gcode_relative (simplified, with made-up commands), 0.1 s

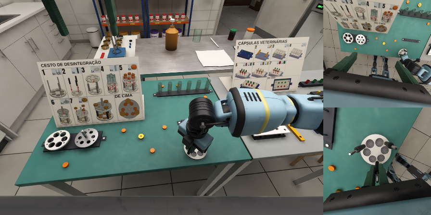R 377 -112 53, 0 0 -100, -74 -67 0, 11. L 479 172 446, 0 0 -100, 0 -100 0, 110. Base. Head 0 47. Camera 120 0 561, 68 0 -73, 0 -100 0

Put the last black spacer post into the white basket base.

T1 G91 G1 X0.0 Y0.0 Z0.0 A0.0 B-0.1 C0.5 S33.7
